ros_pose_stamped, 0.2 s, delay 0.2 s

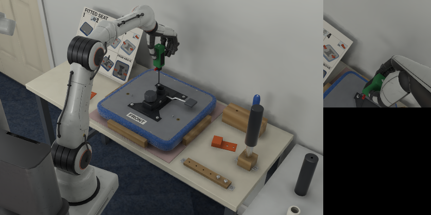R 772 -22 250, 3 -1 -100, 97 -25 3, 35, tips 25 39 176, 30 96 178, 6 96 178, -18 89 173, -39 92 155. Base. Camera -748 -687 1298, 71 30 -64, 40 -92 0
pose: {position: {x: 0.7720, y: -0.0224, z: 0.2496}, orientation: {x: 0.791, y: 0.612, z: 0.007, w: 0.012}}
gripper: {position: 0.0354}
thumb: {thumb_x: 0.0248, thumb_y: 0.0391, thumb_z: 0.1763}
index: {index_x: 0.0299, index_y: 0.0960, index_z: 0.1785}
middle: {middle_x: 0.0055, middle_y: 0.0955, middle_z: 0.1782}
ring: {ring_x: -0.0176, ring_y: 0.0889, ring_z: 0.1728}
little: {little_x: -0.0393, little_y: 0.0920, little_z: 0.1549}
base: {forward: 0.0000, left: 0.0000, turn_left: 0.000}

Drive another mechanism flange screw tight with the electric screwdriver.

pose: {position: {x: 0.7714, y: -0.0225, z: 0.2447}, orientation: {x: 0.791, y: 0.612, z: 0.006, w: 0.012}}
gripper: {position: 0.0206}
thumb: {thumb_x: 0.0275, thumb_y: 0.0717, thumb_z: 0.1655}
index: {index_x: 0.0294, index_y: 0.0761, index_z: 0.1730}
middle: {middle_x: 0.0061, middle_y: 0.0837, middle_z: 0.1736}
ring: {ring_x: -0.0182, ring_y: 0.0896, ring_z: 0.1728}
little: {little_x: -0.0393, little_y: 0.0925, little_z: 0.1549}
base: {forward: -0.0001, left: 0.0000, turn_left: 0.000}
